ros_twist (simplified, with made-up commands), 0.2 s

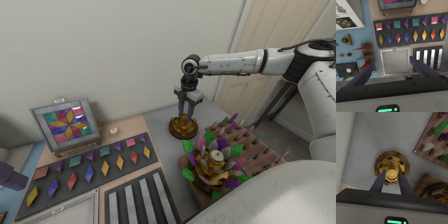R 482 -300 78, -1 0 -100, -97 -22 1, 44. L 351 269 219, 0 0 -100, 0 -100 0, 128. Base. Camera 147 -39 477, 67 -33 -66, -44 -90 0

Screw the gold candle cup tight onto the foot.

right_twist: {linear: {x: 0.000, y: -0.001, z: -0.040}, angular: {x: 0.00, y: 0.00, z: 0.00}}
right_gripper: {position: 0.055}
left_twist: {linear: {x: 0.000, y: 0.000, z: 0.000}, angular: {x: 0.00, y: 0.00, z: 0.00}}
left_gripper: {position: 0.128}
cmd_vel: {linear: {x: 0.000, y: 0.000}, angular: {z: 0.00}}
